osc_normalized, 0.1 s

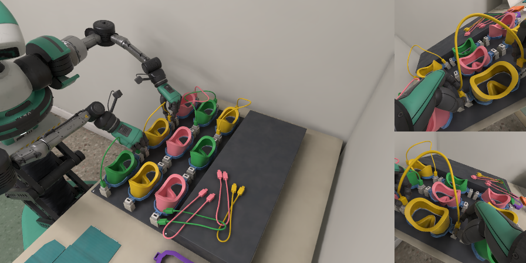R 455 207 12, -1 38 -92, 100 4 1, 3, tips 16 34 124, 16 59 125, 6 45 63, -10 44 55, -22 42 51. L 454 388 14, 2 -18 -98, -100 2 -3, 3, tips 15 -34 124, 16 -60 125, 7 -45 63, -10 -43 56, -22 -42 51. Base. Camera 1006 -315 740, -38 64 -67, 86 51 0

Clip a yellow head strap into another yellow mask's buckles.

[0.000, 0.000, 0.000, 0.000, 0.000, 0.000, 1.00, 0.000, 0.000, 0.000, 0.000, 0.000, 0.000, 0.000, 0.000, 0.000, 0.000, 0.000, 0.000, 0.000, 0.000, 0.000, 0.000, 0.000, 0.000, 0.000, 0.000, 0.000, 0.99, 0.000, 0.000, 0.000, 0.000, 0.000, 0.000, 0.000, 0.000, 0.000, 0.000, 0.000, 0.000, 0.000, 0.000, 0.000, 0.000, 0.000, 0.000]
